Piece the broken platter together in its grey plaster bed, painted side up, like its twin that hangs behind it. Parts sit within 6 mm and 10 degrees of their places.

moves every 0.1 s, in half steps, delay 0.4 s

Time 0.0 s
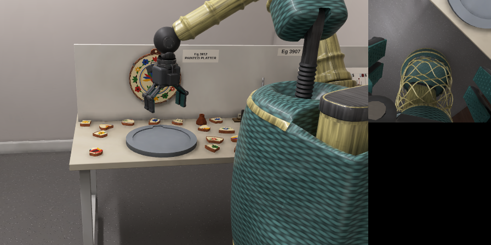C521 R486616583500600500583500555112e591501596

hold
R498494506502498499500
R497486518507496496500
R496470536516490494500
R494452559524482488500
R491438576531478484500e484488467
R489432586534478480500e481488464
R490428589535478479500e476488460
R490426589536476477500e472490459
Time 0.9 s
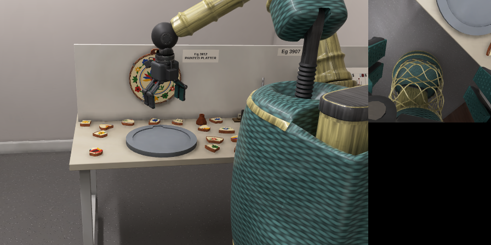C521 R485611589504600509580492560112e590500594

R489428590536476475500e469492462
R489428590535478472500e466496464
R491430587533480472500e465498468
R491434578530482473500e467500470
R493452562525486478500e471502477
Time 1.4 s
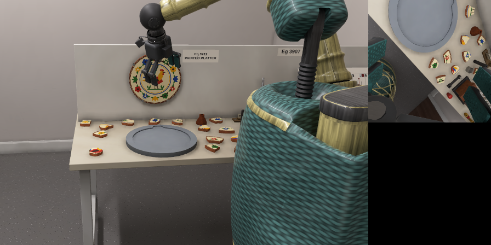C521 R482592613517590541560458568112e586497585

R495476540517492484500e479502486
R498492522510496493500
hold
hold
hold
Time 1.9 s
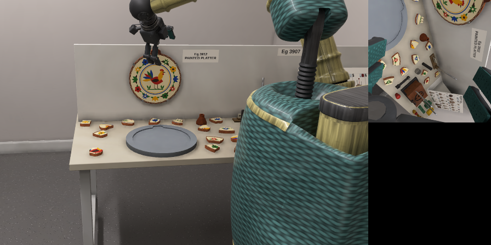C521 R480576633527571565537430562112e578497578

R502500501
R513504497496500501500
R533510495491500504500
R564520493483500508500
R591528488476500510500e608490546
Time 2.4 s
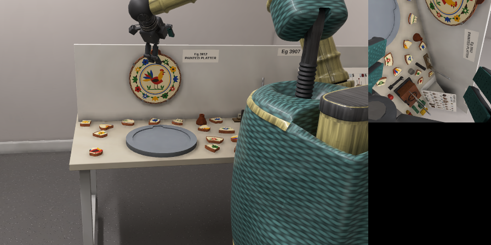C521 R479576635528569567535428560112e576497577

R606532486472500513500e627496558
R612534485468500512500e637504559
R614536484468500512500e642514558
R614536484468500512500e646524557
R614534484467500514500e647534555
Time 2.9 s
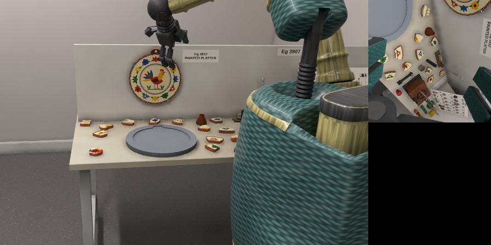C521 R495581633523579557539439569112e591495583

R614534484465502513500e650546552
R614534484466502511500e649558547
R612536485468500512500e647570545
R608534486470500510500e643578538
R597530486473500509500e626582531
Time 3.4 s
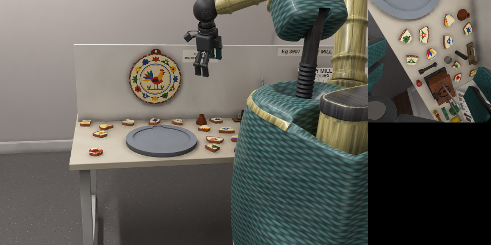C521 R527591629511594531544468584112e631499598

R567526490479500507500e594580536
R539520494487500503500e555566540
R515514498e522538527
hold
hold
